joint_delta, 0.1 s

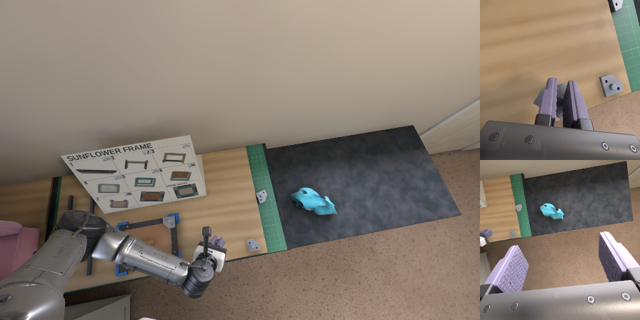R joints 62 120 -36 143 -69 65 12, 277 -401 674, 52 12 -85, 34 -94 8, 94. L joints 25 32 -109 111 -23 -77 -72, 215 91 103, 58 -12 -80, -10 -99 7, 12. Torso joints 727. Base. Head 10 68. Camera 216 10 933, 36 6 -93, 17 -99 0

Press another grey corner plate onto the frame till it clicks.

R500500500500499500501500 L430542527509443386628494 B500500500 E499500
